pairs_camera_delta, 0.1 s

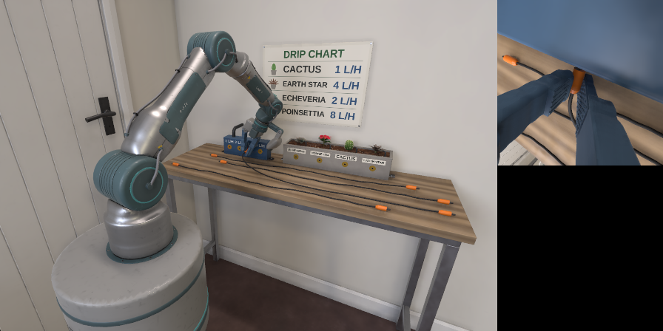R -6 -60 1197, -38 74 55, 79 57 -22, 10. Base. Camera 432, -1 -93 -37

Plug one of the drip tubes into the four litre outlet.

position x=+3 y=-2 z=+5 rotation rx=+0.1 ry=+0.0 rz=+0.1 grip=-10 | base forward=+0 left=+0 turn_left=+0.0
